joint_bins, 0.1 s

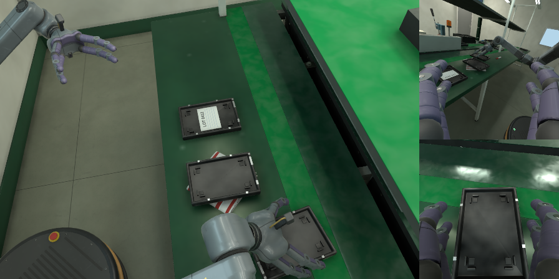R joints -6 29 44 95 -151 66 -93, 570 -727 46, 57 -39 -72, -56 -83 0, 151, tips 22 -87 176, 22 87 176, -22 87 176, -22 -87 176. L joints 33 27 -17 89 119 -87 34, 634 31 230, -19 -98 -7, -97 17 18, 151, tips 22 88 176, 22 -88 176, -22 -88 176, -22 88 176. Torso joints 558. Camera 252 -768 866, 44 39 -81, 58 -81 -8

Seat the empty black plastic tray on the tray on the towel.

128 128 128 128 128 127 128 255 128 128 128 128 128 128 128 128 128 128 128 128 128 128 128 128 128 128 128 255 128 128 128 128 128 128 128 128 128 128 128 128 128
